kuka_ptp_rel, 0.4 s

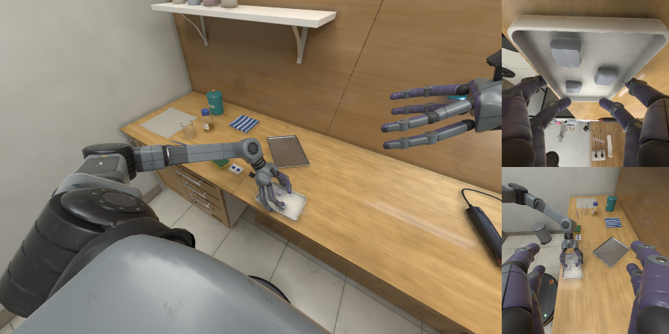R joints 50 35 -17 110 103 -92 62, 615 -61 445, 2 85 -53, 100 -3 0, 151, tips 22 -87 176, 22 87 176, -22 87 176, -22 -87 176. L joints 32 66 -56 100 -75 57 14, 518 139 34, 1 -64 -77, 100 1 0, 123, tips 22 73 177, 22 -70 176, -22 -36 175, -22 36 175. Torso joints 604. Camera 116 42 674, 56 36 -75, 54 -84 0

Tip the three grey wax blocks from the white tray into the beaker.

L: PTP_REL {A1 1.04, A2 1.29, A3 0.85, A4 1.87, A5 0.49, A6 1.23, A7 1.68}
L: GRIP(108.4)
L: SET_thumb({thumb_x 0.0, thumb_y 6.4, thumb_z 1.1})
L: SET_index({index_x 0.0, index_y -12.6, index_z 3.7})
L: SET_middle({middle_x 0.0, middle_y -15.5, middle_z 6.9})
L: SET_ring({ring_x 0.0, ring_y 15.5, ring_z 6.9})
